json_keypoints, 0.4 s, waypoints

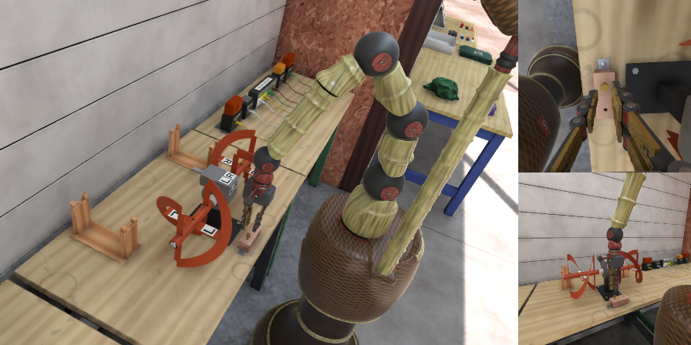R 405 94 111, 0 -1 -100, 98 -22 0, 21. Base. Camera 365 1053 1059, 5 -80 -60, -96 -20 19
{"arm": {"points": [405.1, 94.7, 231.3, 385.0, 98.2, 111.3, 425.1, 89.3, 111.3]}, "base": [0.0, 0.0, 0.000]}

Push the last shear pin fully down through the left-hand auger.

{"arm": {"points": [404.5, 94.6, 192.3, 384.4, 98.1, 72.3, 424.5, 89.3, 72.4]}}
